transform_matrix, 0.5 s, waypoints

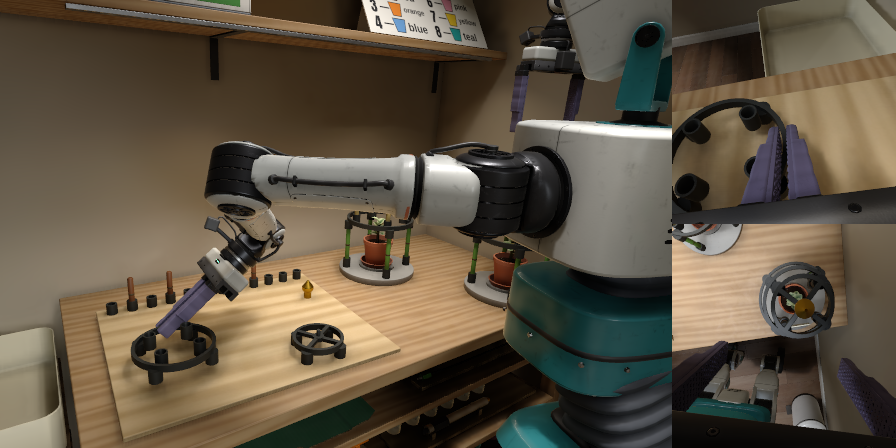R 440 -160 431, 0 0 -100, 0 -100 0, 128. L 383 649 50, -19 74 -65, 97 25 0, 8. Base. Camera -413 571 483, 92 -28 -28, -28 -96 5
right matrix: 1.000 0.000 -0.001 0.440 0.000 -1.000 -0.001 -0.160 -0.001 0.001 -1.000 0.431; gripper: 0.128
left matrix: -0.160 0.969 -0.189 0.383 0.625 0.248 0.740 0.649 0.764 0.000 -0.645 0.050; gripper: 0.008
base: 0.000 0.000 0.000

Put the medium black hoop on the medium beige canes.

right matrix: 1.000 0.000 0.000 0.440 0.000 -1.000 0.000 -0.160 0.000 0.000 -1.000 0.431
left matrix: 0.187 0.956 0.226 0.441 0.612 -0.293 0.734 0.554 0.768 0.001 -0.640 0.179; gripper: 0.000
